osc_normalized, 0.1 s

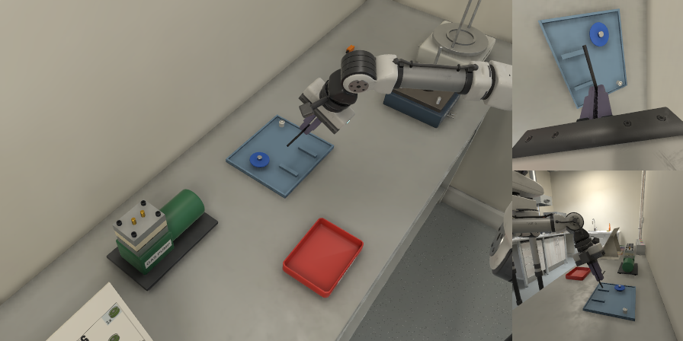R 723 -210 103, 42 -3 -91, 91 -7 42, 4. Base. Camera 379 533 866, 36 -55 -75, -82 -57 3

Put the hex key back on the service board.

[-0.001, 0.000, -0.043, 0.000, 0.000, 0.000, 1.00, 0.000, 0.000, 0.000]
